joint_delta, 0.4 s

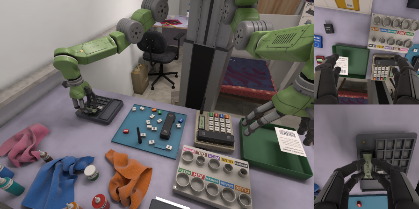R joints 8 16 41 34 145 111 -63, 587 -270 63, -1 1 -100, -95 -32 0, 12, tips 18 -10 147, 18 18 147, -18 18 147, -18 -12 147. L joints 37 -26 90 50 119 149 -163, 393 429 217, 0 0 -100, 42 -91 0, 126, tips 18 74 147, 18 -74 147, -18 -74 147, -18 74 147. Torso joints 767. Base. Camera 805 339 579, -57 -47 -68, -61 79 -3

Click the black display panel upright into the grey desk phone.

R500501495501502492503488t500509496i500485494m500485494r500515493 L499500500500499500500500 B500500500
